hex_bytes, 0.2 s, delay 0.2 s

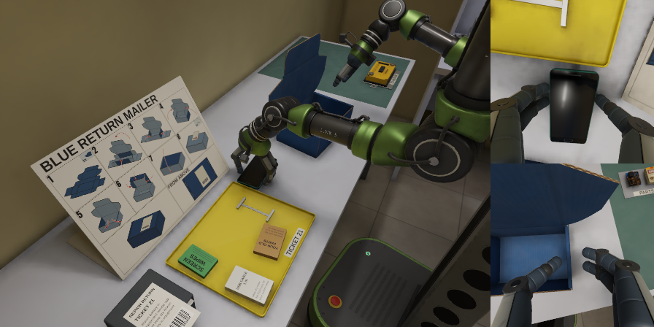R 320 512 1006, -30 91 30, 60 -6 80, 30, tips 0 -24 146, 12 23 147, -12 23 146. L 30 650 692, 1 100 -1, -89 1 45, 67, tips 0 43 145, 12 -42 147, -12 -41 147. Base. Camera 667, 1 66 75, 100 -1 0

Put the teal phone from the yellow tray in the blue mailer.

8037FE803800800800C3F8008008008008008008008008007BB7397FC8157F26C196C8007FF7F4800800800800800800800800800
